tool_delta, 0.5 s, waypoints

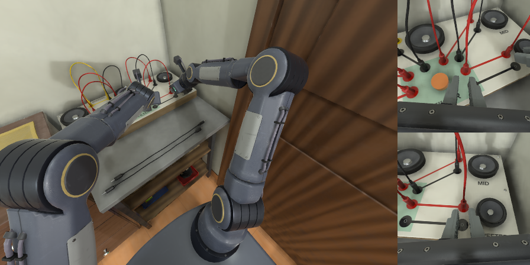R -117 460 652, -52 67 53, 67 -8 74, 17. L -224 455 551, -20 68 71, 97 5 23, 17. Base. Camera 547, 0 77 63, 100 0 0

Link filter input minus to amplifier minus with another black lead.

R466491440507456443500 L440456425495451544500 B500500500
